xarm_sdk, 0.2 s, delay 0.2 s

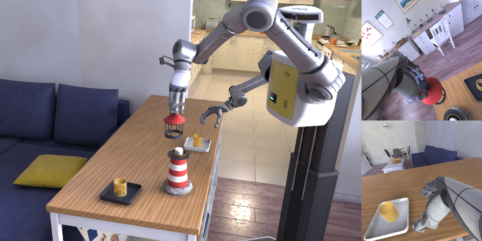R 257 -499 98, 51 41 -76, 62 -78 0, 79, tips 11 3 134, 25 98 136, 7 98 136, -12 100 131. L 620 76 402, 0 0 -100, -35 -94 0, 23, tips 15 -30 134, 25 -69 135, 7 -69 135, -11 -65 131. Base. Camera 935 1277 829, -26 -90 -36, -97 26 4
right.set_servo_cartesian([257.2, -499.4, 98.0, 179.9, -40.8, 38.7])
right.set_gripper_position(645)
right.move_thumb(10.8, 3.4, 134.2)
right.move_index(25.3, 98.3, 135.9)
right.move_middle(6.6, 98.2, 135.5)
right.move_ring(-11.7, 99.6, 131.5)
left.set_servo_cartesian([620.1, 76.4, 402.1, -179.9, 0.2, -20.2])
left.set_gripper_position(190)
left.move_thumb(15.2, -29.8, 133.8)
left.move_index(25.2, -69.5, 135.1)
left.move_middle(7.2, -69.1, 135.0)
left.move_ring(-11.1, -65.4, 131.4)
base.move(0.0, 0.0, 0.0)

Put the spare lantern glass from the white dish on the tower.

right.set_servo_cartesian([271.1, -484.3, 94.2, 179.9, -40.8, 38.7])
right.move_thumb(11.0, 2.9, 134.2)
right.move_index(25.3, 98.5, 135.9)
right.move_middle(6.5, 97.7, 135.6)
right.move_ring(-11.7, 99.7, 131.4)
left.set_servo_cartesian([619.6, 76.4, 402.8, -179.9, 0.2, -20.2])
left.set_gripper_position(67)
left.move_thumb(11.2, -48.0, 128.1)
left.move_index(23.4, -57.8, 131.3)
left.move_middle(7.1, -62.9, 132.1)
